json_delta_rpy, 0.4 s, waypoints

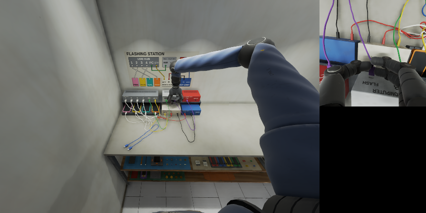R 910 -282 130, 6 -7 -100, 11 99 -7, 2, tips 0 -15 159, 15 4 158, -15 14 160. Base. Camera 142 -19 760, 75 -11 -65, -15 -99 0

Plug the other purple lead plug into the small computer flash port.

{"arm": {"position": {"x": 5.3, "y": -0.8, "z": -3.0}, "rotation": {"roll": -2.7, "pitch": 0.6, "yaw": 0.0}, "grip": 0.00, "thumb": {"thumb_x": 0.0, "thumb_y": 9.8, "thumb_z": -5.8}, "index": {"index_x": 0.0, "index_y": -3.0, "index_z": -1.5}, "middle": {"middle_x": 0.0, "middle_y": -8.8, "middle_z": -3.4}}}
